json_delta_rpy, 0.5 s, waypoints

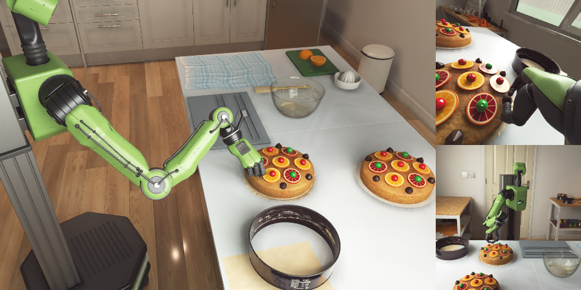R 523 -491 58, 27 -4 -96, -5 -100 3, 9, tips 17 28 107, 18 61 108, 6 44 67, -10 41 59. Base. Camera -135 -1207 907, 46 65 -61, 82 -58 0

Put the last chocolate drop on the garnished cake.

{"arm": {"position": {"x": -0.3, "y": 0.7, "z": -10.5}, "rotation": {"roll": -0.1, "pitch": 0.0, "yaw": 0.1}, "grip": 0.06, "thumb": {"thumb_x": -0.4, "thumb_y": 1.2, "thumb_z": -1.1}, "index": {"index_x": -0.3, "index_y": -2.9, "index_z": -2.0}, "middle": {"middle_x": 0.0, "middle_y": 0.1, "middle_z": 0.0}, "ring": {"ring_x": 0.0, "ring_y": 0.0, "ring_z": -0.1}}, "base": {"forward": 0.1, "left": 0.0, "turn_left": 0.0}}
